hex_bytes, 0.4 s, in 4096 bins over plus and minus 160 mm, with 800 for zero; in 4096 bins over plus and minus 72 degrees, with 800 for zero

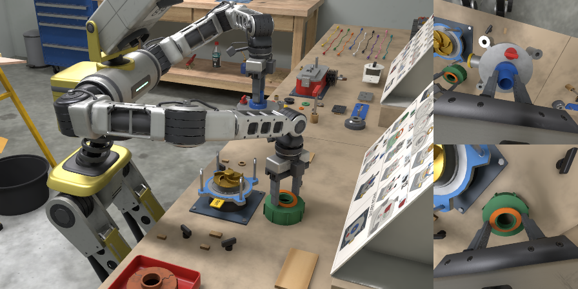R 177 667 1036, 0 100 0, 80 0 61, 65. L 123 497 1314, 0 100 0, 39 0 92, 31. Base. Camera 728, 0 45 89, 100 0 0

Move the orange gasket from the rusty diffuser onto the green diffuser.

80980885B8008008006EF800800800800800800CEE800800800
